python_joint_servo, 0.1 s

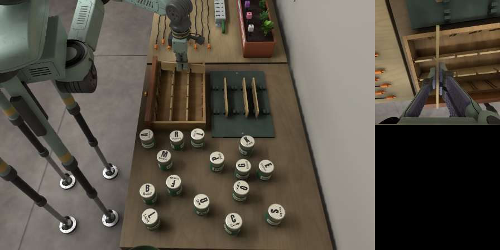R joints -78 108 77 122 68 91 -26, 604 88 107, 0 0 -100, -34 -94 0, 4. Torso joints 562. Base. Camera 481 -780 930, 8 57 -82, 98 -19 -3
arm.servo_j([-1.362, 1.889, 1.337, 2.123, 1.180, 1.590, -0.456])
arm.gripper.move(0.004)
torso.move(0.562)
base.move(0.000, 0.000, 0.000)

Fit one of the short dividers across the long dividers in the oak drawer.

arm.servo_j([-1.399, 1.882, 1.335, 2.145, 1.188, 1.595, -0.562])
arm.gripper.move(0.000)
